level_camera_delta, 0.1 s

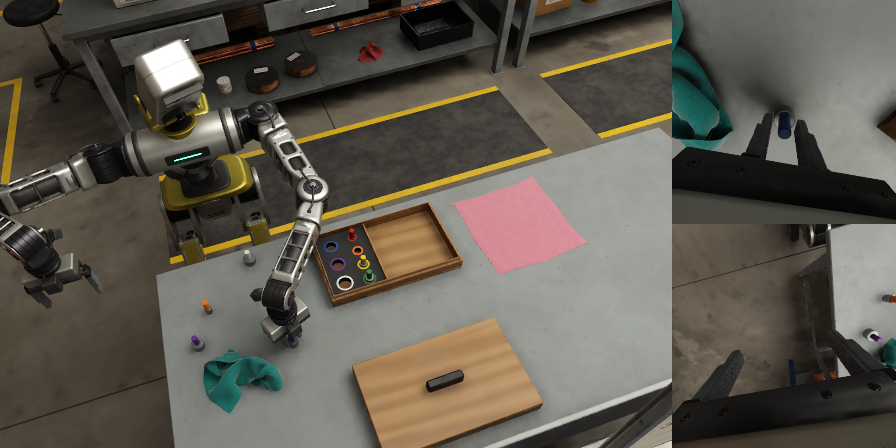R -710 1026 639, 0 100 0, 95 0 30, 110. L -204 1199 595, 1 100 0, 77 -1 64, 29. Base. Camera 1238, -6 78 62, 100 8 0

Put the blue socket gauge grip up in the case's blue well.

R500500500 L500500500499500500471 B500500500
